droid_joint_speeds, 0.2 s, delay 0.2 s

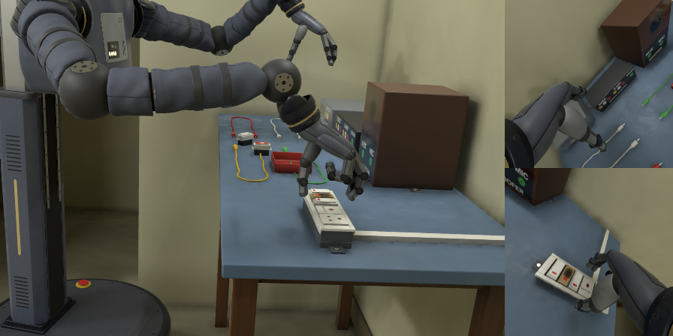R joints 63 48 -57 75 66 -60 7, 678 -323 69, 0 0 -100, 97 26 0, 71, tips 15 4 124, 24 90 125, 6 89 125, -10 41 66, -21 39 60. L joints 64 55 -36 106 60 -95 33, 565 321 238, 0 0 -100, -100 0 0, 96, tips 15 12 123, 21 -106 124, 4 -106 125, -13 -107 122, -28 -104 102. Torso joints 608. Base. Camera 715 -1295 391, -17 94 -29, 98 20 6

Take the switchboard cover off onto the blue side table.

[-0.11, -0.02, 0.00, -0.07, -0.03, 0.13, -0.04, 0.37, -0.001, 0.031, 0.000, -0.002, -0.025, 0.001, 0.000, -0.026, 0.000, 0.000, 0.000, 0.000, 0.000, 0.000, 0.000, 0.00, 0.01, 0.00, 0.01, 0.00, 0.00, 0.00, 0.00, 0.000, 0.000, 0.000, 0.000, 0.000, 0.000, 0.000, 0.000, 0.000, 0.000, 0.000, 0.000, 0.000, 0.000, 0.000, 0.000, 0.000, 0.000, 0.00]
